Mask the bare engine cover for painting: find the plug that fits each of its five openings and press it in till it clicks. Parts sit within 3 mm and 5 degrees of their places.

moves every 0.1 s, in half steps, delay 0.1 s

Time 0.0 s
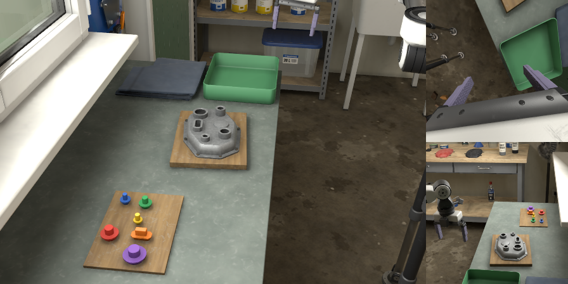C533 R562641633492600496407494535110e653604648

hold
B500501500
B499504500
B498508499
B497513499
B495517499
B494521498
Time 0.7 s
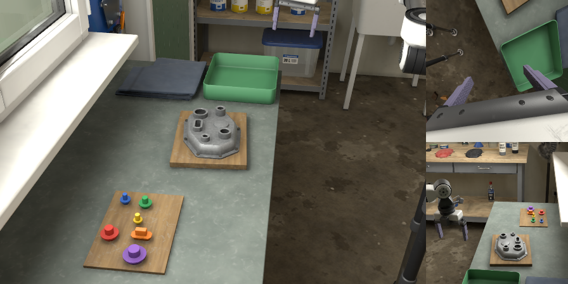C533 R561641630492600496407494536110e653604645

B494524498
B493528498
B492531498
B491534497
B491537497
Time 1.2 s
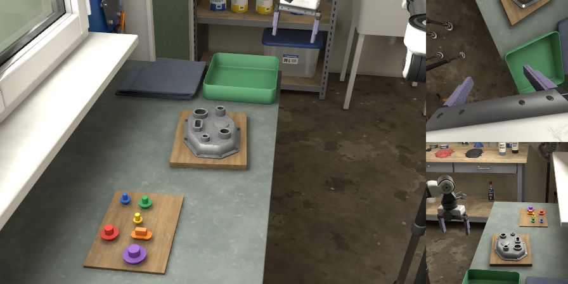C533 R560641617492600496407494536110e651604631

B490539497
B489541496
B489543496
B489545496
B488545497
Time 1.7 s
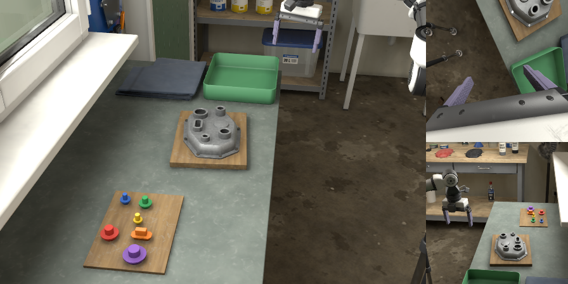C533 R558641598492600496407494537110e650604611

B488546496
B488546496
B488546496
B488545497
B489544497
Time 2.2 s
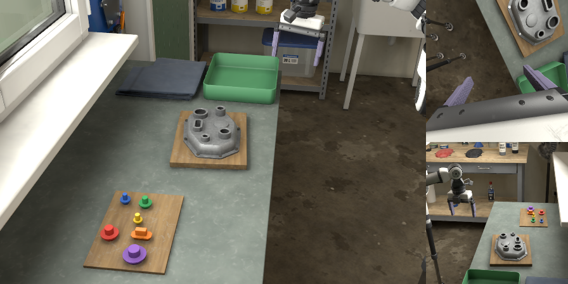C533 R555641573492600496408494539110e647604582

B490542496
B490541496
B490539497
B490536498
B491533497
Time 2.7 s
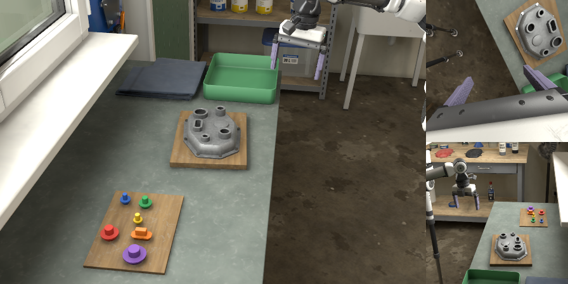C533 R552641554492600496408494540110e644604565

B492530497
B493527498
B494524499
B495520498
B496516498
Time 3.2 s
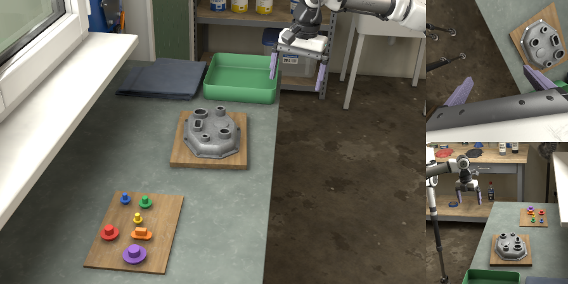C533 R550641538492600496409494541110e642604547

B497511499
B498507500
hold
hold
hold
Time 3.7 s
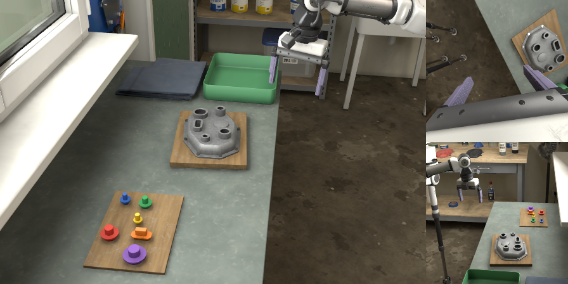C533 R549641534492600496409494541110e642604544

R498500500
R490504500500504502500
R471512500501510506500e481516508
R446520497504516511500e467532515
R423528494504522518500e451542519
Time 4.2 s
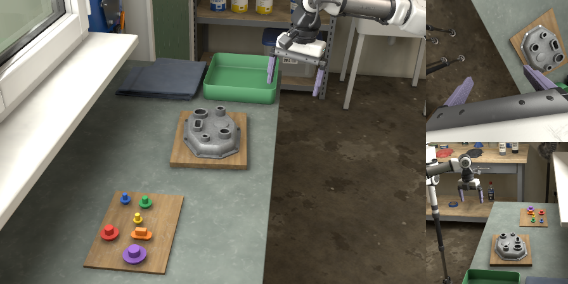C533 R546642534489599498411492545110e638607546

R401536487503526524500e439552519
R382542476500532529500e426562518
R367544461497536533500e411570513
R355544443492538537500e401582507
R350546422486538540500
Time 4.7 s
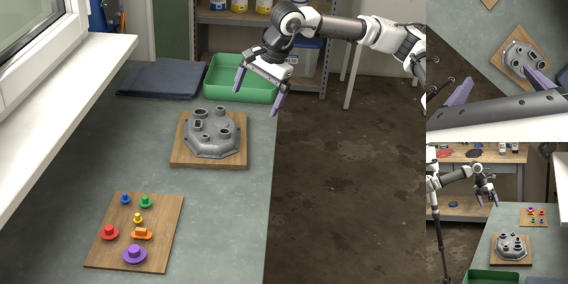C533 R516652528467594504431473567110e617623550

R350546403478536542500
R358540383472534541500e390598473
R371536368468530540500e389608461
R385534357465526536500e402596454
R405528355462520535500
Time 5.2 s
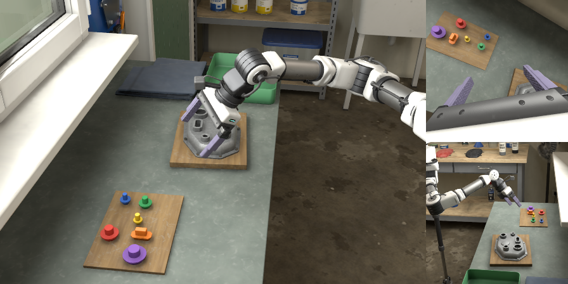C533 R483663504441580501462471588110e594641545

R426524356463516528500
R445520369466512524500e442562449
R461514388469508519500e455550454
R477510411474504514500e470540464
R486506437484502510500e480528474
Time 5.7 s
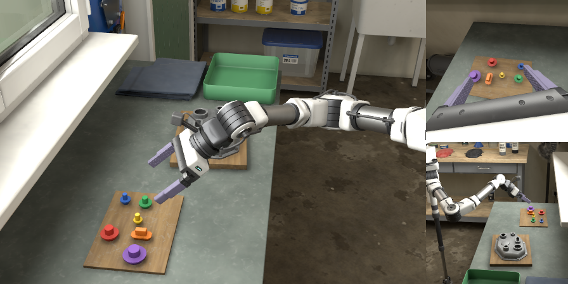C533 R464669470423563489480493598110e576658532

R493504467491502506500e489514486
Re497504497
hold
hold
R500500500
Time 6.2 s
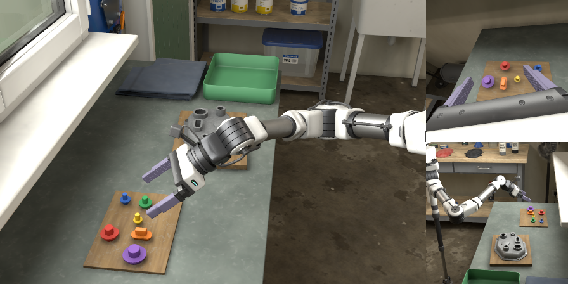C533 R462670461420558485482500598110e573662528

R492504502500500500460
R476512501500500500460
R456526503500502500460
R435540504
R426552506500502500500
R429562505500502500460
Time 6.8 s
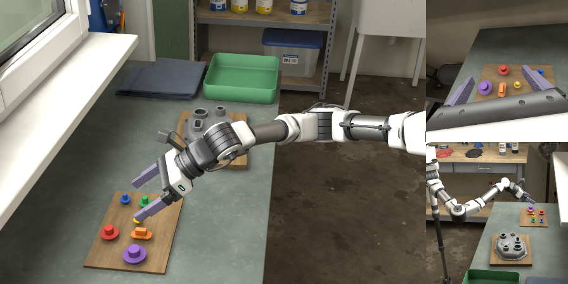C533 R453675462420558486483500599097e569663525

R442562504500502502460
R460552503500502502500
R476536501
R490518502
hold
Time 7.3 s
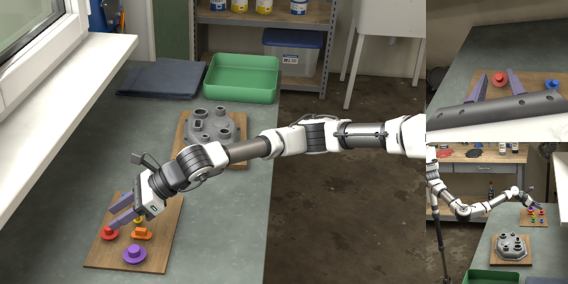C533 R440690463419558487484500599043e563667517

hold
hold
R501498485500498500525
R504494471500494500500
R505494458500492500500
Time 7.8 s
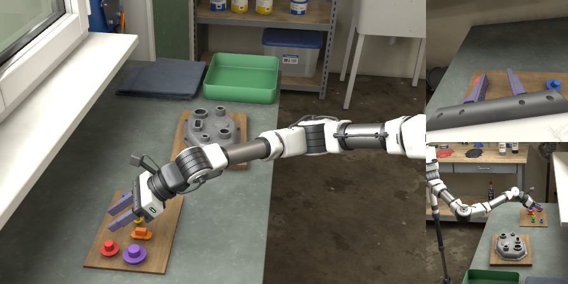C533 R440690461419558486483500599043e563667517

R505496458500492500500
R506502462
R504506471
R502506483500498500500
hold
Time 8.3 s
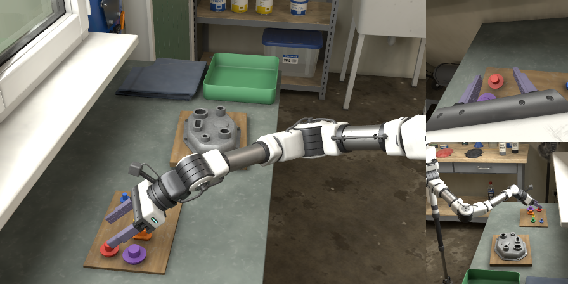C533 R441689452420558483479500598068e561667514

hold
hold
R492512493
R485526489500500500463
R488532490e493506487
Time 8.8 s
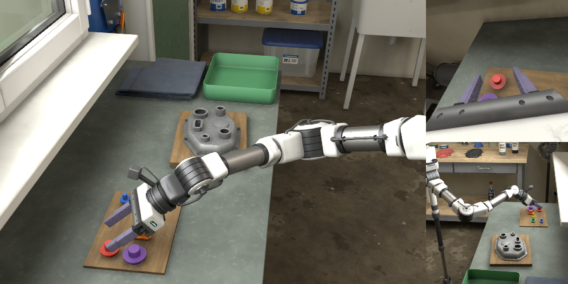C533 R440691451420558482478500598068e560667514

R495526495e499504494
R500514498
hold
R500502500
R500500500500500500461
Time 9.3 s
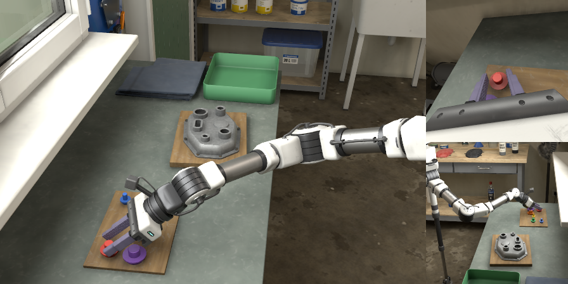C533 R439696450420558482478500598031e560669512

hold
hold
hold
R500496500
R500478502
R500460502
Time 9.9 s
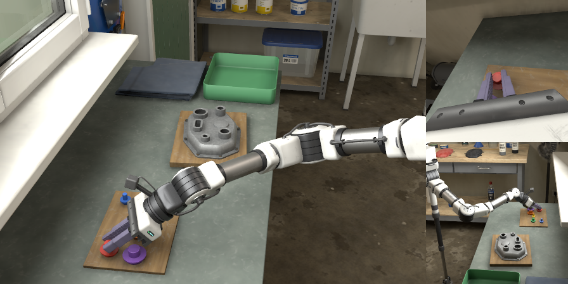C533 R439694450420558482478500598019e559668512

R500452500
R500458498
R500474500
hold
hold
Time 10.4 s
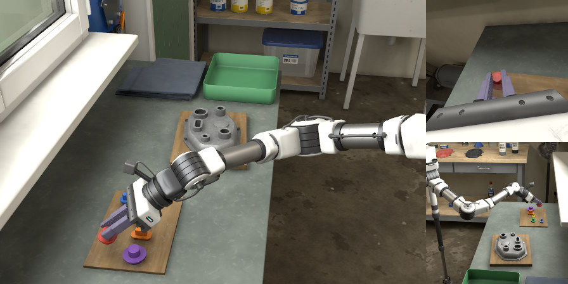C533 R439686450420558482478500598019e558664513

hold
R504484511500502500500
R511466524500504500500
R519448543500508500500
R527442558500510500500
R534442574500514500500e532476546
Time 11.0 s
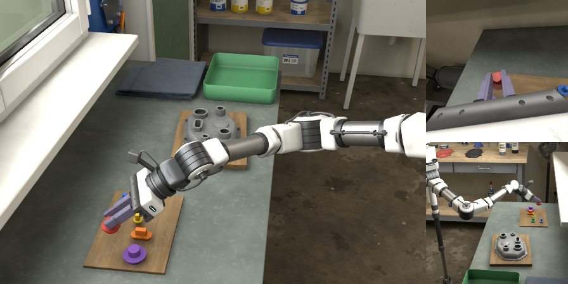C533 R442678456419557486482500598019e561661518

R539450586500516498500
R543466595500516498500
R544482599500518500500
R544494601500518500500
R547500602500518500500
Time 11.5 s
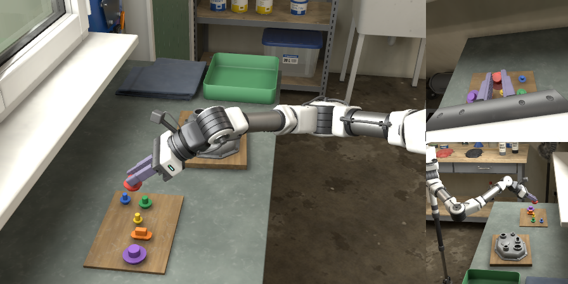C533 R453668480418558497497500600019e575660530

R547502602500518500500
R546500600500520500500e564506531
R546500600500520500500
R547500602500518500500
R547500602500518500500
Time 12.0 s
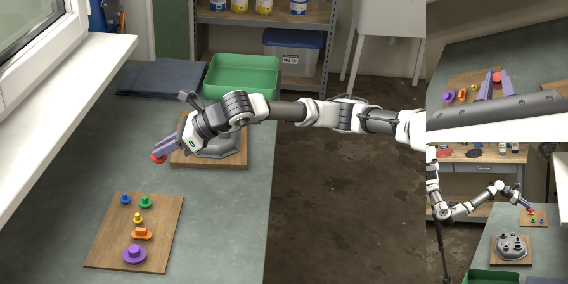C533 R466668506419557511514500599019e592663538

R547500602500518498500
R547500602502520498500
R549500602502520500500e558500514
R550500600500520500500
R552500599500520500500
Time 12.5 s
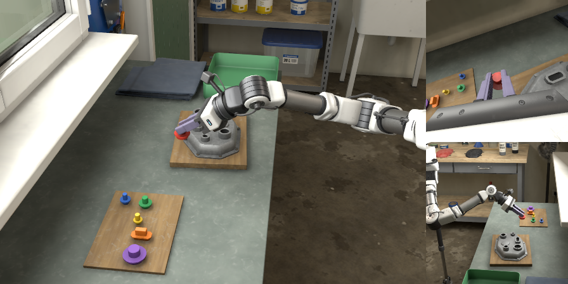C533 R479668533422558525530500595019e608664541

R552502599500520500500
R554502599500520500500
R550506600500520500500
R546510600500518500500e543500501
R539516594500516500500e535500501
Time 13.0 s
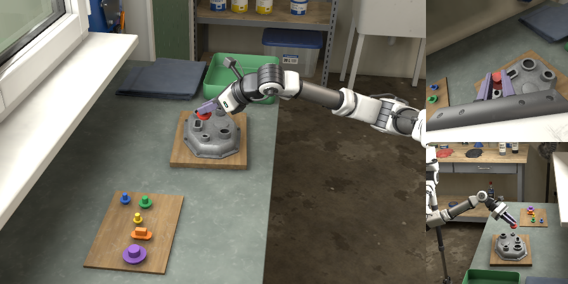C533 R491669556427558537545500589019e619666542

R532520583500514500500e526502498
R520520563500510500500
R512516545502506500500
R505508523
hold
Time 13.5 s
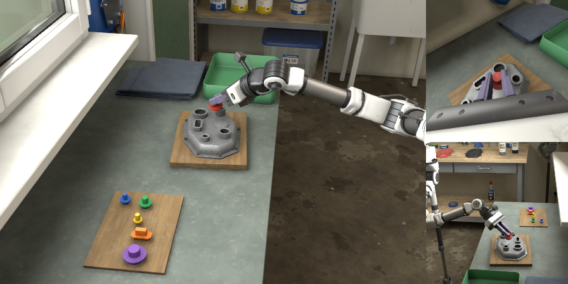C533 R499674576432558545555500584019e625667541

hold
hold
hold
R481502508
R461504519
R448508526
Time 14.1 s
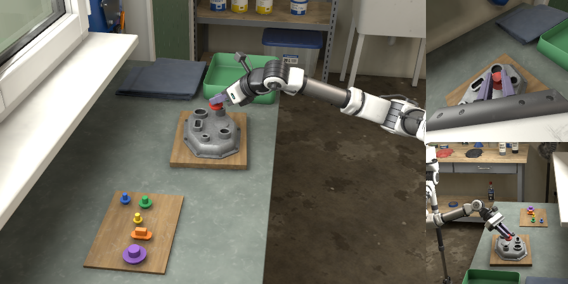C533 R498674577432558545555500584019e624666541

R448510526
R461518519
R478526511
R493526504
R498522500
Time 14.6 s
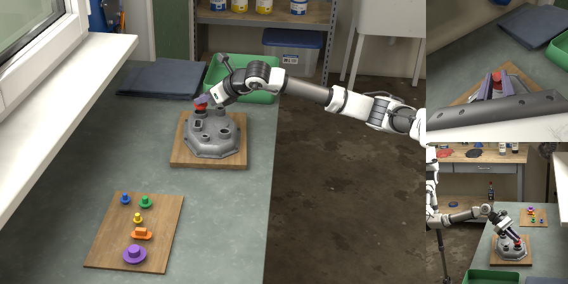C533 R487679583432558545555500584019e614665541

R500520500
R500522500498500500500
R500528500498500498500
R500534500497500495500
R500548500494500491500
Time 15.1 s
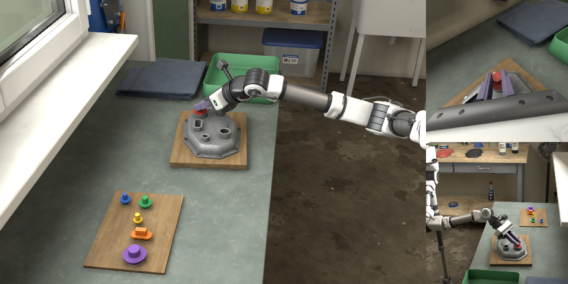C533 R487683583431557545554500584019e614668540

R498558500492500490500
R498560500
hold
hold
R498540500494502493500
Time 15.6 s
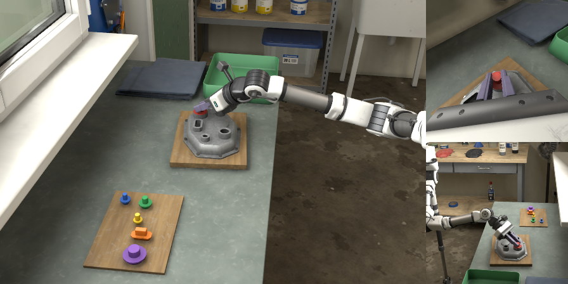C533 R487684583431558544554500584019e614668540

R498524500497502495500e498496502
R498510500497502497500e501492504
R500498500500502500500
R500496500
hold
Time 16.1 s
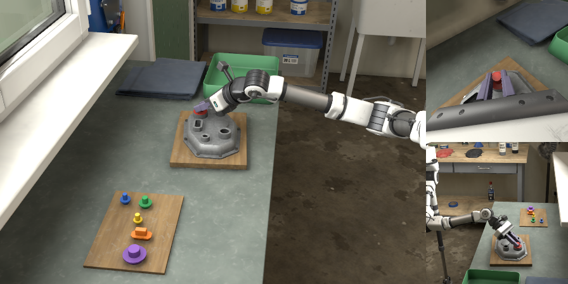C533 R487684583431558544554500584019e615667541

hold
R500496500500502500516
hold
hold
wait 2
R500502500
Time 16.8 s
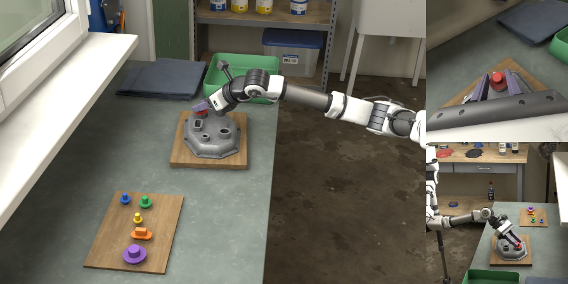C533 R487683583432558545555500584035e614667541

hold
hold
R503480497
R504456491500498500500
R500436469500494500500
R492434444500490500500
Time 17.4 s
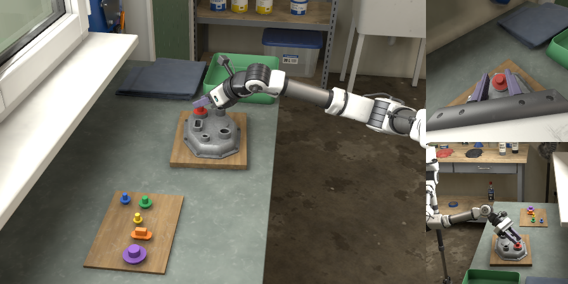C533 R488677581431558544554500584035e615665542

R478452417500486500500
R468474399500482498500
R461492388500480498500e473494500
R461498386500480500500
R461500386500478500500
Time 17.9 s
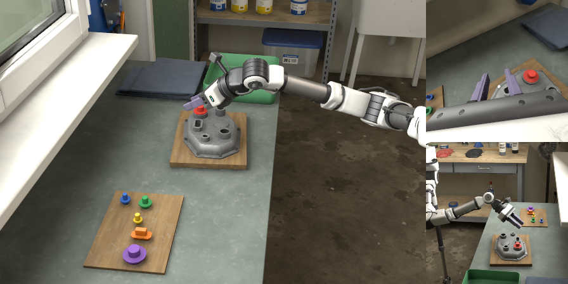C533 R479668554425558533540500592035e609661543

R463502385500478498500
R465502385500480498500
R466502382498480500500
R467500384498478500500
R469500384500478500500e455492489
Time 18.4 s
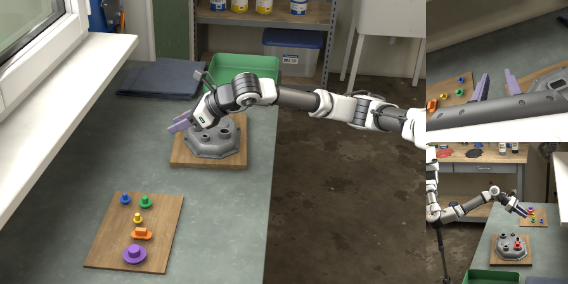C533 R470669527421559519524500597035e600662541

R471500384500478498500
R473502383500478498500
R475506385500478500500
R477516386500478500500
R476540397500480500500
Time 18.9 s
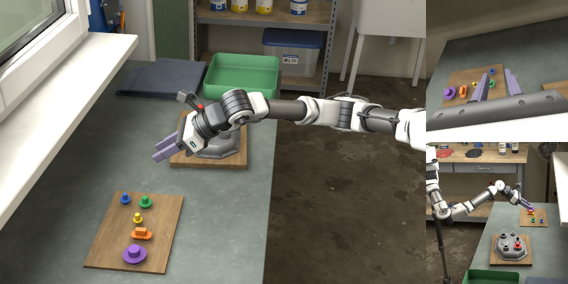C533 R462670494420559502502500600035e585662535

R472562410500484500500
R472576426500488500500
R475572440500492500500
R481560457500494500500e485524477
R488542472e491514486
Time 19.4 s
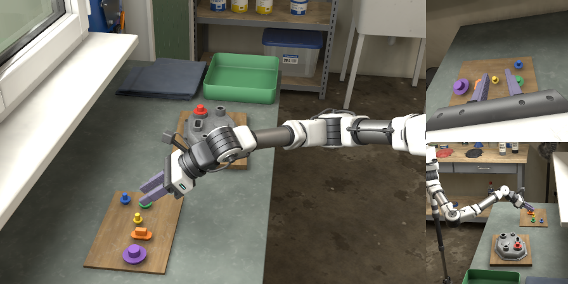C533 R455687475420560494492500600035e577669527

R493522487498498500500
hold
hold
hold
R492512500
R484524499500500500488
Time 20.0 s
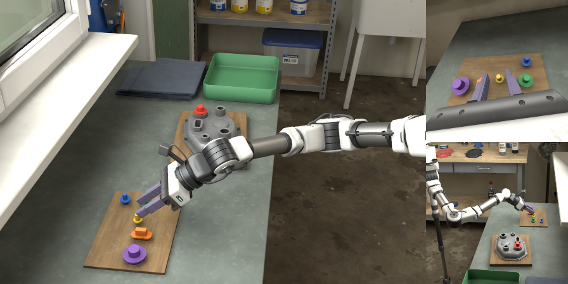C533 R454690474420559493491500600035e577670526

R485530499
R492524500
R498514500
hold
hold
